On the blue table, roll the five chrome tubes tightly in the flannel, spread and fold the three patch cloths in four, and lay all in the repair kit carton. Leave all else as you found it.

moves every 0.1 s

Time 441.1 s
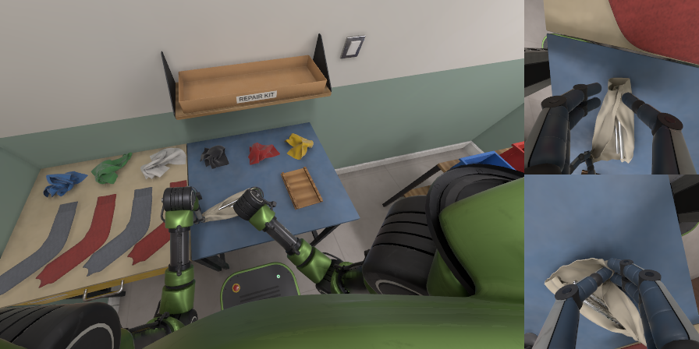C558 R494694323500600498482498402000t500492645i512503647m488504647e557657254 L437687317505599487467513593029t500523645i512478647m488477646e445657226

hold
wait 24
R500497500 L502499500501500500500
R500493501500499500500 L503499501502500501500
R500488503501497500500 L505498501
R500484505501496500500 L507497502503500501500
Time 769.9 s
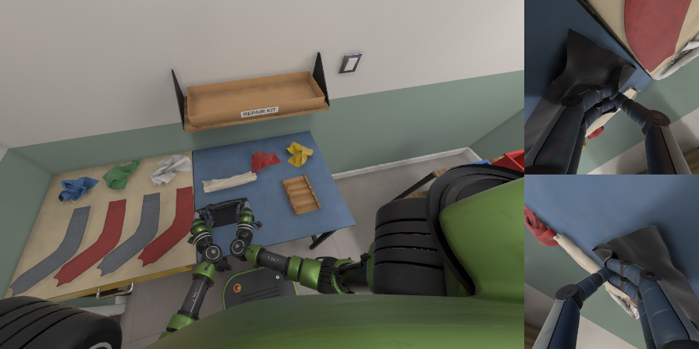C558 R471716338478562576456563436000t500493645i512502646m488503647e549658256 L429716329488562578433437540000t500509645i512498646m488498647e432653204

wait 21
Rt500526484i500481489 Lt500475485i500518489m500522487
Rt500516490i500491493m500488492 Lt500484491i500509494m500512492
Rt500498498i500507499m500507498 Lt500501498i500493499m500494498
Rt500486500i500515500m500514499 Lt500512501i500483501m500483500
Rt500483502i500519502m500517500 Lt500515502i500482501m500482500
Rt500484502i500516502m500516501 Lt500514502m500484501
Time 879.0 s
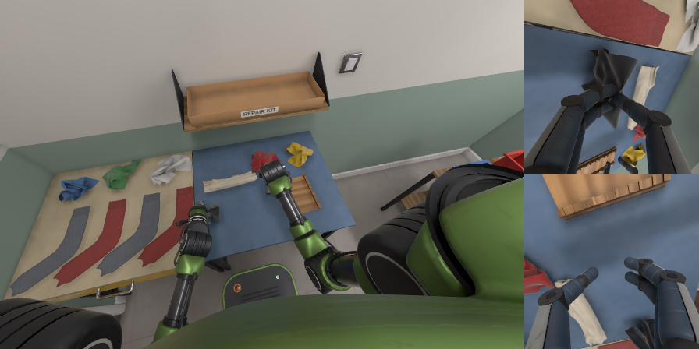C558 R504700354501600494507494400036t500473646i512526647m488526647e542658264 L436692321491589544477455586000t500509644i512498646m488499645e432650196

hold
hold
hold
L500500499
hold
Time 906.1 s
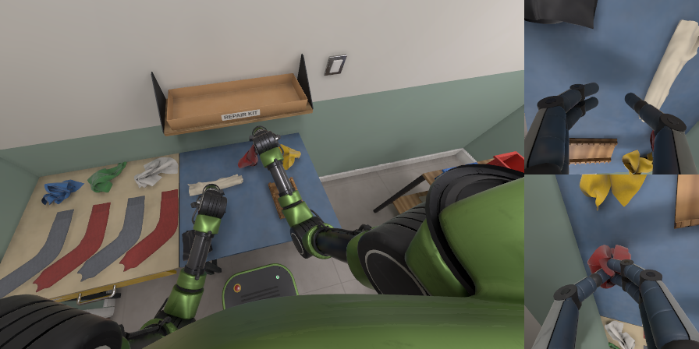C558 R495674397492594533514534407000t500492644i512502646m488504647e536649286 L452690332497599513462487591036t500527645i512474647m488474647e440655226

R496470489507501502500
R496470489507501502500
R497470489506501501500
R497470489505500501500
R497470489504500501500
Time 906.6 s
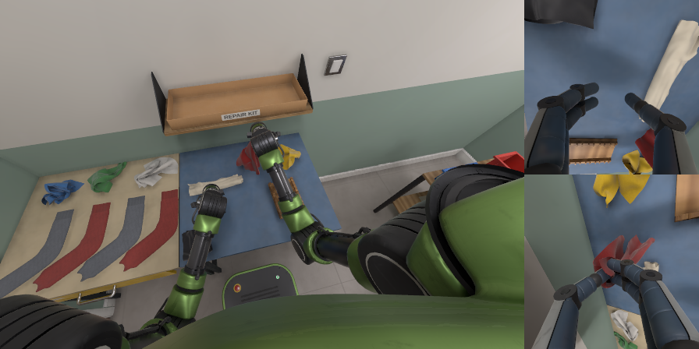C558 R493659393490590543512544411000t500492644i512502646m488504647e537651283 L452690332497599513462487591036t500527645i512474647m488474647e440655226

R498471488504500501500
R498471487504501501500
R498472486505501501500
R498472485505501502500
R498473484505500502500
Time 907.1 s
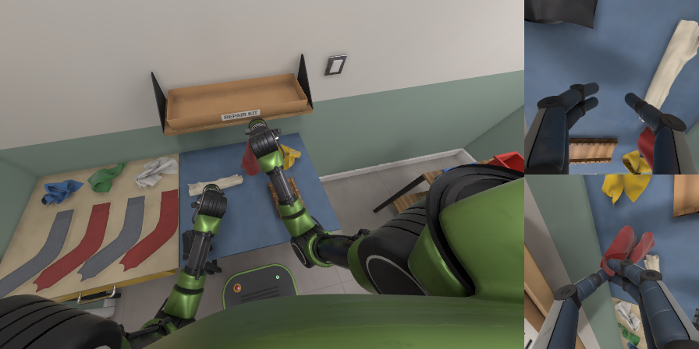C558 R492647388489587549511550414000t500492644i512502646m488504647e537651280 L452690332497599513462487591036t500527645i512474647m488474647e440655226

R498473482505500502500
R498475480505500501500
R498478477504500501500
R498481474503500501500
R498483473
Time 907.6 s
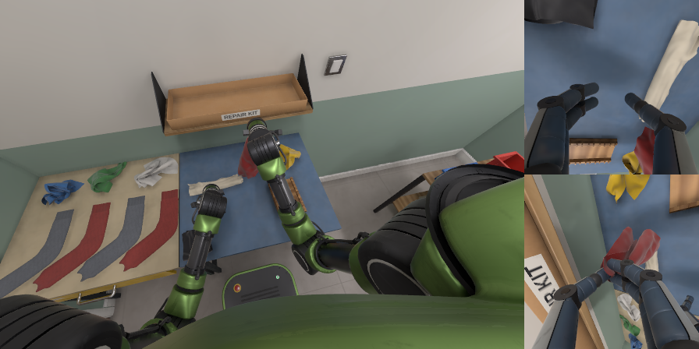C558 R491637378487583554510555417000t500492644i512502646m488504647e537652276 L452690332497599513462487591036t500527645i512474647m488474647e440655226

R498485471502500500500
R499487471502500500500
R499489470502500500500
R499491471
R499493472501500501500
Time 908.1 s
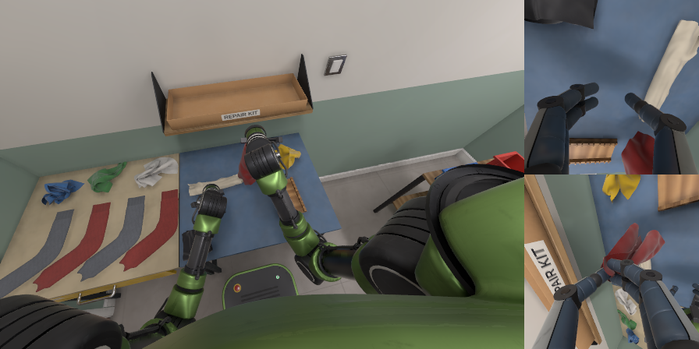C558 R490632366487582556510558419000t500492644i512502646m488504647e540654270 L452690332497599513462487591036t500527645i512474647m488474647e440655226

R499495477501500501500
R500498483
R500499490501500500500
hold
hold
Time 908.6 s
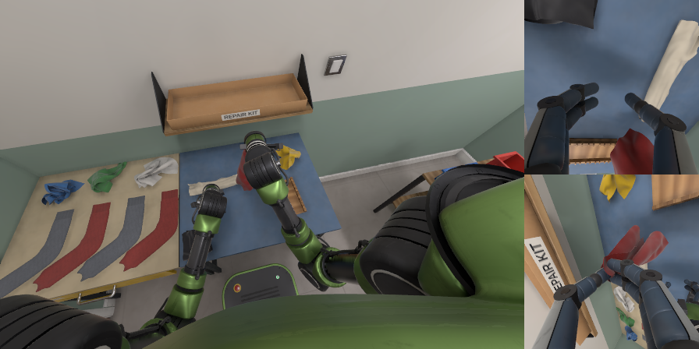C558 R490632361487581557509559420000t500492644i512502646m488504647e542654266 L452690332497599513462487591036t500527645i512474647m488474647e440655226

hold
hold
hold
hold
hold
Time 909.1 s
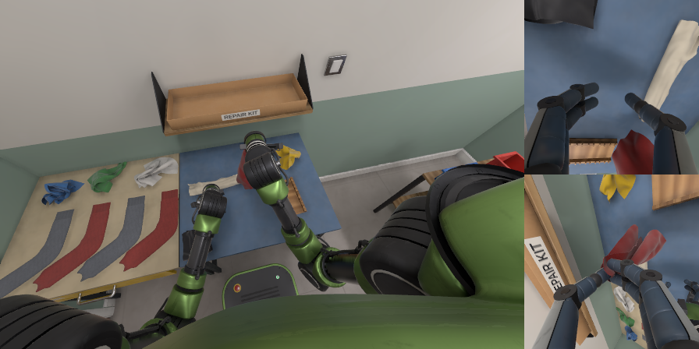C558 R490632361487581557509559420000t500492644i512502646m488504647e542654266 L452690332497599513462487591036t500527645i512474647m488474647e440655226

hold
hold
hold
hold
hold
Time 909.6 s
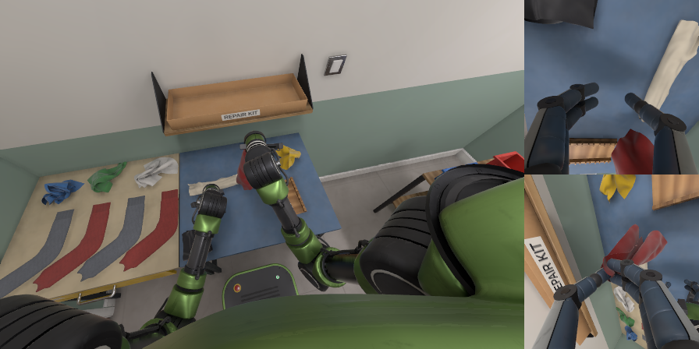C558 R490632361487581557509559420000t500492644i512502646m488504647e542654266 L452690332497599513462487591036t500527645i512474647m488474647e440655226

hold
hold
hold
hold
hold
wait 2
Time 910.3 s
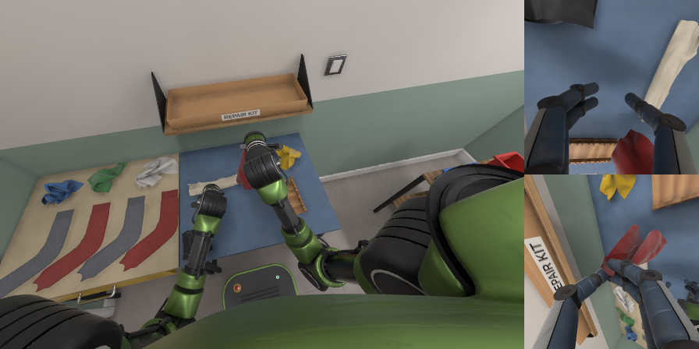C558 R490632361487581557509559420000t500492644i512502646m488504647e542654266 L452690332497599513462487591036t500527645i512474647m488474647e440655226

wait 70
R504499497 L498499498
R509500496 L495499497500499500500
R516501493 L490498495500498500500
R521502491499500500500 L485498493500497500500
R524504488 L480497491501497500500
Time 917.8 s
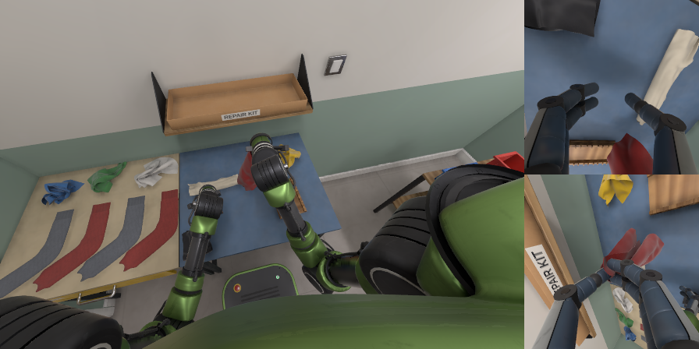C558 R495632359487581557509558419000t500492644i512502646m488504647e545655263 L448690330497599513460487591036t500527645i512474647m488474647e440654225

R523506487 L476497490501496500500
R518509486499500499500 L472496491501496500500
R512511487 L471497491500495499500
R504513488498500499500 L470497492500495499500
R497515489 L470497492500495500500
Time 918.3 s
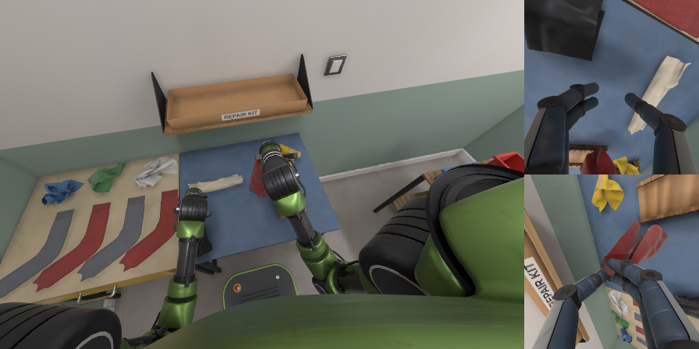C558 R501637354487582555510557418000t500492644i512502646m488504647e551655256 L435689327497599514453487588036t500527645i512474647m488474647e441654220

R491518489498500500500 L470497492500495500500
R487519489498500500500 L470497492500495500500
R484519490497500499500 L472497492500495500500
R481518492497500499500 L473497492500495500500
R478517493497500499500 L476497493500495500500
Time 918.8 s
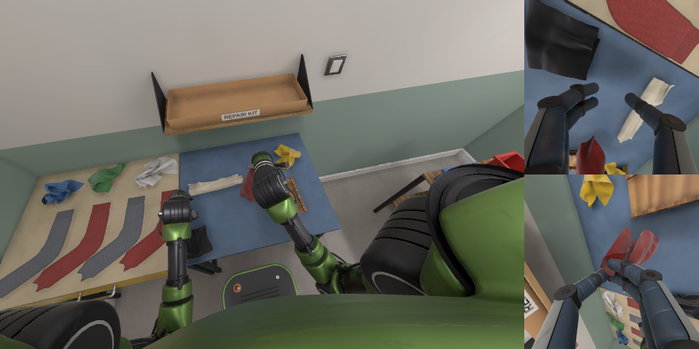C558 R495645350488584552510553416000t500492644i512502646m488504647e553655254 L423688324497599513447487584036t500527645i512474647m488474647e443654219

R476516493496500500500 L479497494501496500500
R475514493496500500500 L481498495501496500500
R474513493496500500500 L483498495500497500500
R473512493497500499500 L484498496500497500500
R473513493497500499500 L484498496500497500500
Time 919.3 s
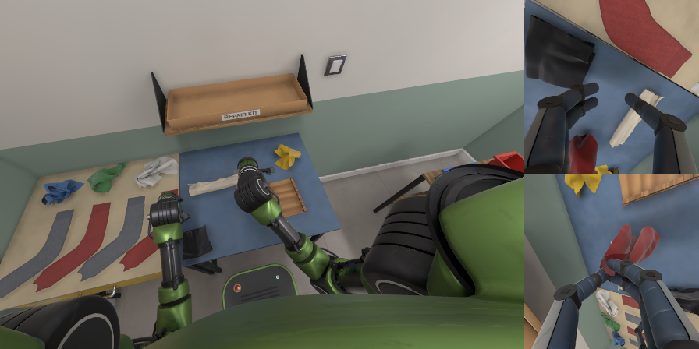C558 R483652347489587548511549413000t500492644i512502646m488504647e550655258 L415687322497599514443487581036t500527645i512474647m488474647e445654219

R473513493497500499500 L484498496500496499500
R474514493497500499500 L484498495500496500500
R474514493496500500500 L485497495500496500500
R475515493495500500500 L486497495501497500500
R476516494495500500500 L486497496501497500500
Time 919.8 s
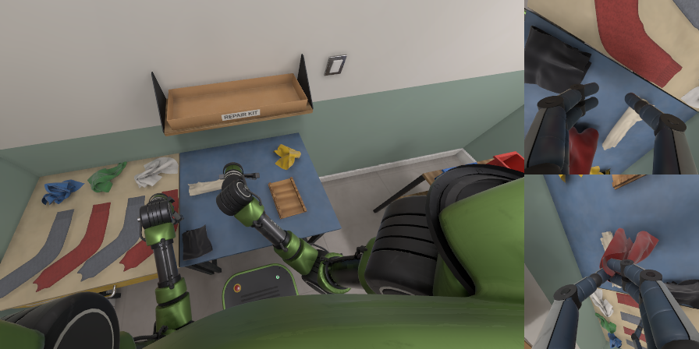C558 R473658345490590543511544411000t500492644i512502646m488504647e544655262 L408686321497599514438487578036t500527645i512474647m488474647e446654220

R476517494495499499500 L487498496500497500500
R476517494495499499500 L487498496500497500500
R476517494495500499500 L487498496500497500500
R476518494496500499500 L487498496500497500500
R477519494496500499500 L488498496500496499500
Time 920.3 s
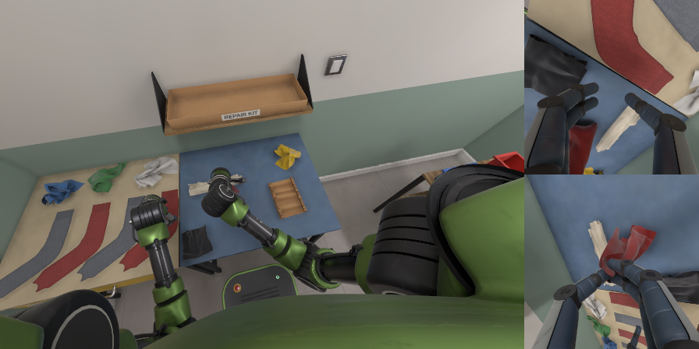C558 R462663340492593536512537408000t500492644i512502646m488504647e538650263 L403682317497599514434488574036t500527645i512474647m488474647e448650218

R477519494495500499500 L488498496
R478519494495500499500 L488498496500497500500
R478519494495500499500 L489498497500497500500
R479520494495500499500 L491499497500497500500
R479520495495500500500 L492499497
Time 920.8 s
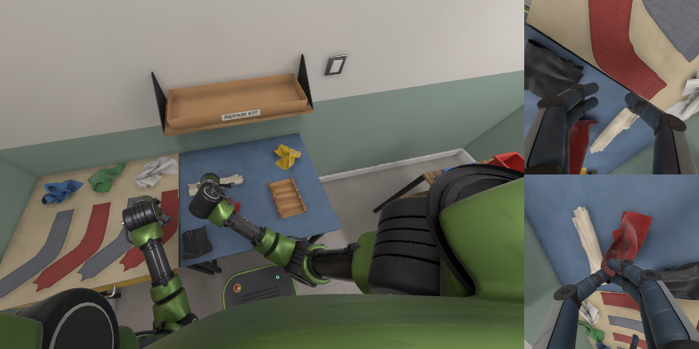C558 R452672337494596529513529405000t500492644i512502646m488504647e532649266 L398681316497599514431488571036t500527645i512474647m488474647e448650220

R480521495494500499500 L493499497
R480521496494500499500 L493499497500499500500
R480522496494499499500 L494499498
R480522496495499500500 L494500498500498500500
R481522496495500499500 L494499498
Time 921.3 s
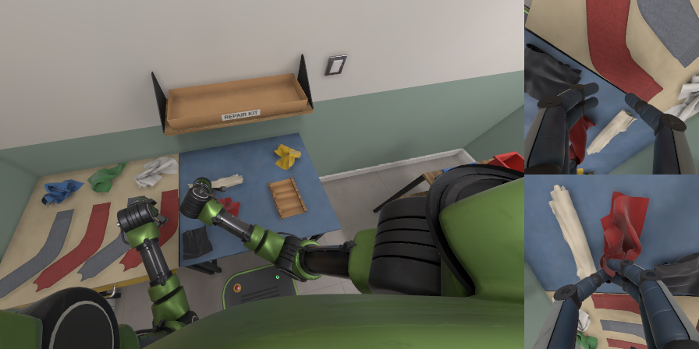C558 R444681336495598521513522403000t500493644i512502646m488504647e525646269 L395681315497599514430488570036t500527645i512474647m488474647e448651221

R482522496494500499500 L494499497
R483523497494500499500 L494499497500499500500
R483524497494500499500 L495499498
R484525497495500499500 L496499499500499500500
R485525497494500499500 L497499499
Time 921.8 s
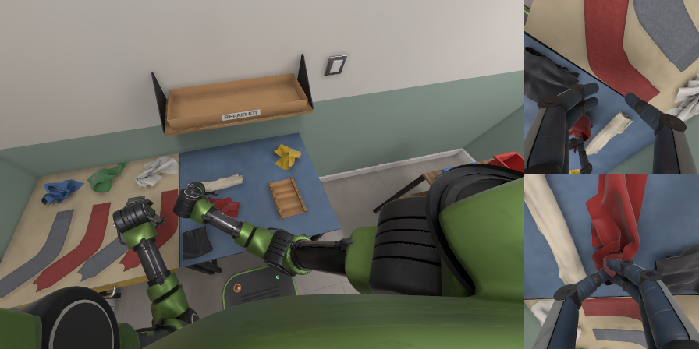C558 R435693334498599512514512402000t500493644i512502646m488504647e517643272 L392681314497599513428489569036t500527645i512474647m488474647e448651222

R486525497494500499500 L497499498500499500500
R486525498494500500500 L498499498
R487526498495500499500 L498499498
R488525498495500500500 L498499499501499500500
R490524498495500499500 L498499499
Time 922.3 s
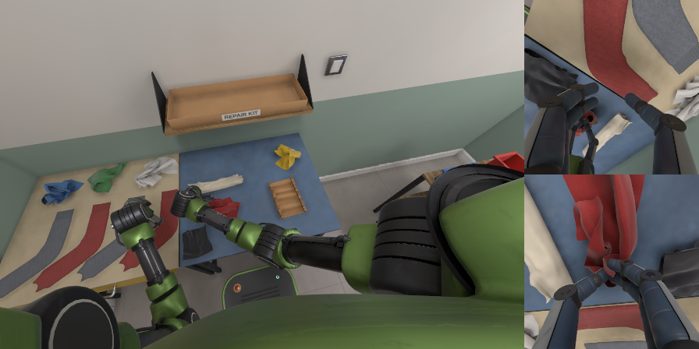C558 R429703333499600504514504401000t500493644i512502646m488504647e509639276 L391681314497599513428489568036t500527645i512474647m488474647e448651223

R493519498 L499499499
R495514499498500500500 L500499499
R498508499499500500500
hold
L501499499
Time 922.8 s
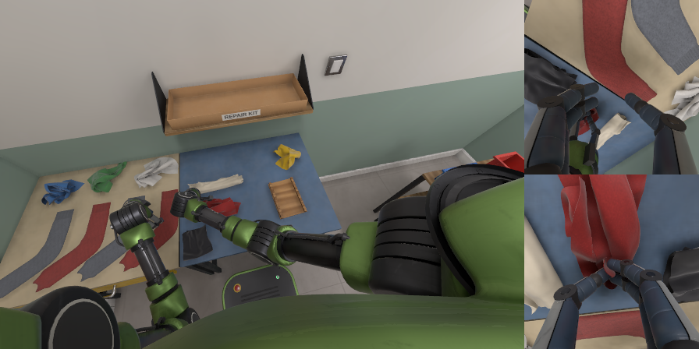C558 R427709333500600500514500401000t500493644i512502646m488504647e505636278 L390681314497599514427488568036t500527645i512474647m488474647e448651223

R501499499
hold
hold
hold
hold
L502499499
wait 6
R501501500t500525485
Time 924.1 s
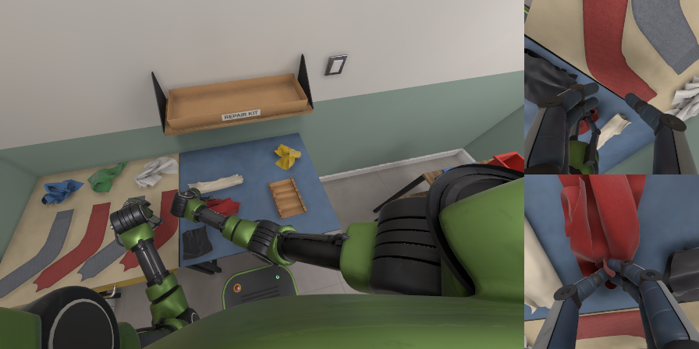C558 R427709333500600500514500401000t500493644i512502646m488504647e505636278 L390681313497599514427488568036t500527645i512474647m488474647e448651223

R501503500t500519489i500487492m500485491
Rt500502497i500504498m500502497
R501501499t500487501i500515501m500516500
R501499499t500482502i500517501m500519500
R501497499t500482503i500519502m500518502
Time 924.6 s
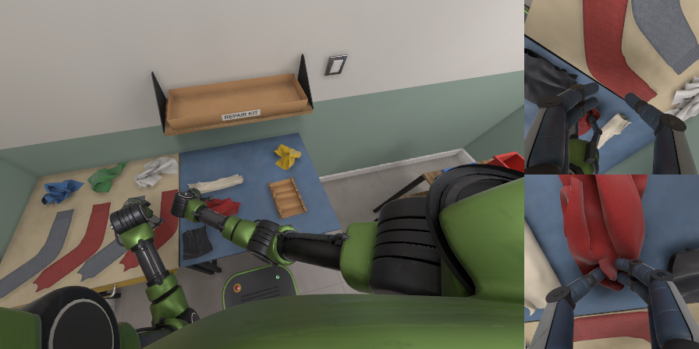C558 R426710333500600500514500401019t500481645i512516646m488518646e505636278 L390681313497599514427488568036t500527645i512474647m488474647e448651223

R501496499t500491501i500511501m500509501
R501495499t500498500i500505500
R501496499i500501500
hold
hold
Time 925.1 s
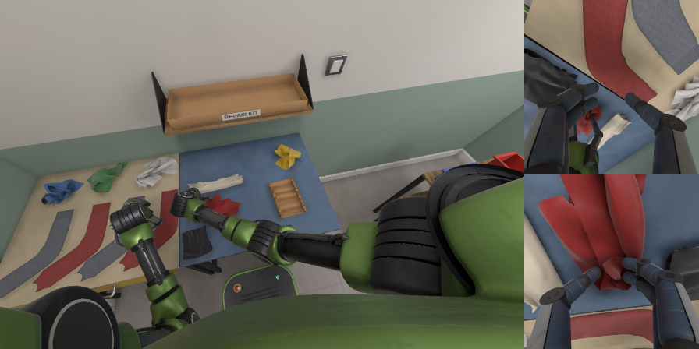C558 R426709333500600500514500401030t500476645i512523646m488523647e505636278 L390681313497599514427488568036t500527645i512474647m488474647e448651223

hold
R501499500
hold
Rt500497500i500503500m500503500
R501494499t500495500i500505500m500505500
R502487499
R505477500
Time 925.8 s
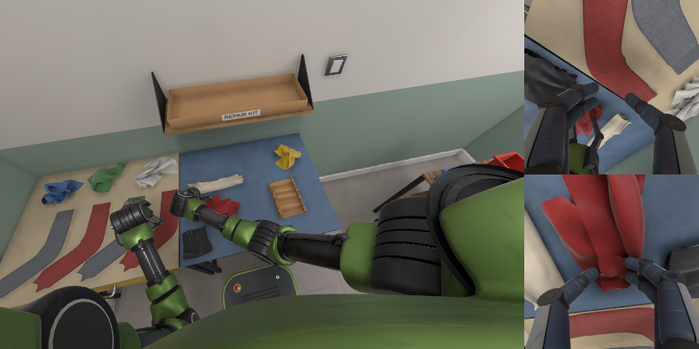C558 R426707333500600500514500401038t500472645i512527647m488527647e506636278 L390681313497599514427488568036t500527645i512474647m488474647e448651223

R509469501
R518466503
R528468505
R538476507
R544483509
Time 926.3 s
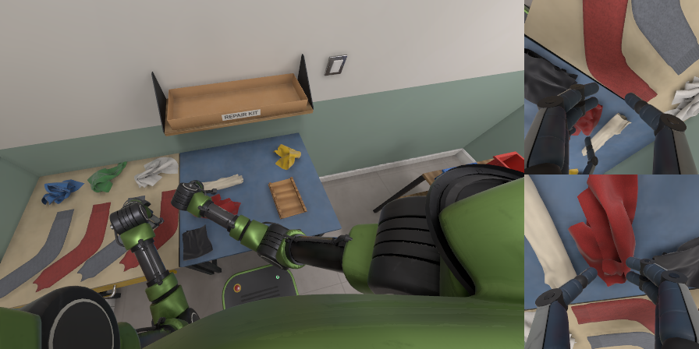C558 R435695335500600501514501401040t500471645i512528647m488528647e514641276 L390681313497599514427488568036t500527645i512474647m488474647e448651223

R547490509
R548493509
R546496508
R543497508
R536499507
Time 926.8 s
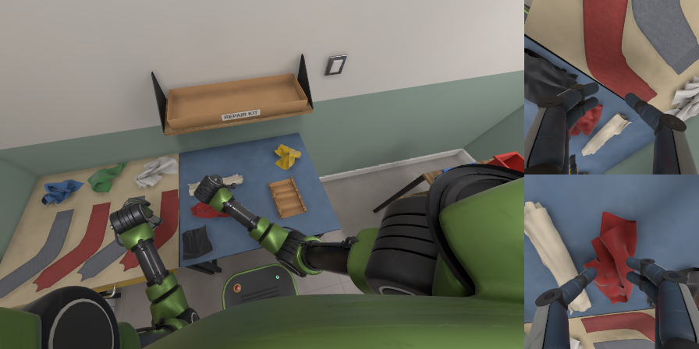C558 R455691339500600500514500401040t500471645i512528647m488528647e528647272 L390681313497599514427488568036t500527645i512474647m488474647e448651223

R528499505
R517499502
R508499501
hold
hold
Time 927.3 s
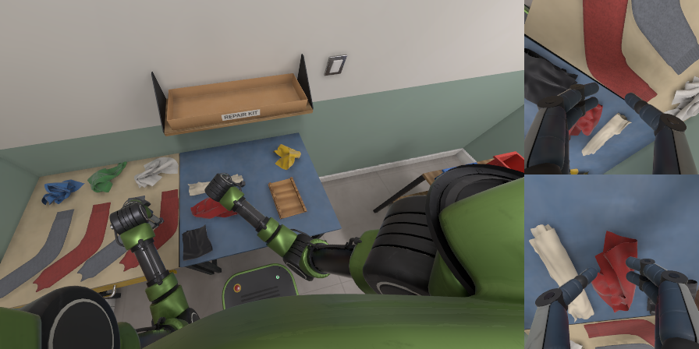C558 R462691340500600500514500401040t500471645i512528647m488528647e532648270 L390681314497599514427488568036t500527645i512474647m488474647e448651223

hold
R506499500 L507499502499499500500t500504500i500496500m500496500
R513499501500501500500 L515499505
R522498502 L527500510499499500500
R529497502500502500500 L535502513499499500500
R534497502 L542504516498498499500
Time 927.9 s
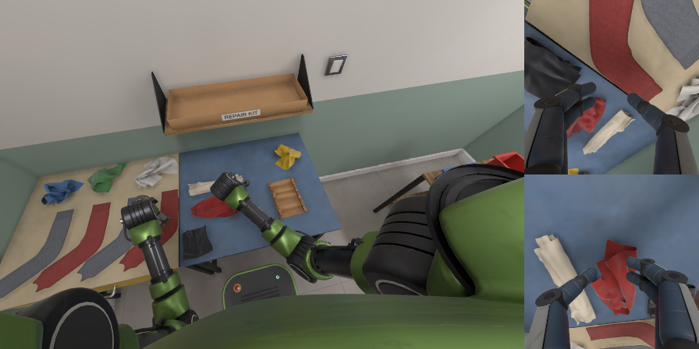C558 R467691341500600500513500401040t500471645i512528647m488528647e536649269 L396682316497599513427489567044t500531645i512470647m488470647e447651222

R536497502500502500500 L546505517498498499500
R536497501500502500500 L548506519498498499500
R534497501500502500500 L549507519498498499500
R532498500500502500500 L549507519498497499500
R529498500500502500500 L548508519498497499500
